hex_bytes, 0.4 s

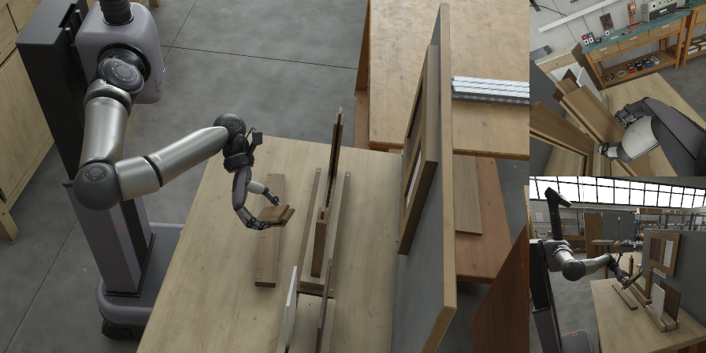R 7 906 710, 78 48 -39, -57 32 -75, 32, tips 12 13 104, 17 57 105, 4 57 105, -11 57 102. Base. Camera 1969, 0 74 67, 100 1 0

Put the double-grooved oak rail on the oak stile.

8B84689FDAB0B90434C8A800800800800800800800800800800800800800800800
